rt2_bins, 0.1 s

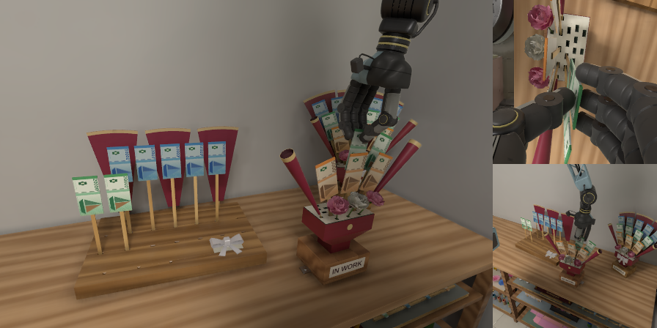R 594 -309 360, 10 12 -99, 99 -5 10, 0, tips 0 -12 175, 30 9 178, 0 12 178, -30 9 178. Base. Camera 188 232 490, 82 -47 -33, -49 -87 3

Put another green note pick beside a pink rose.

0 127 128 134 128 128 128 242 128 125 128 128 132 128 128 131 128 128 130 128 128 128 128
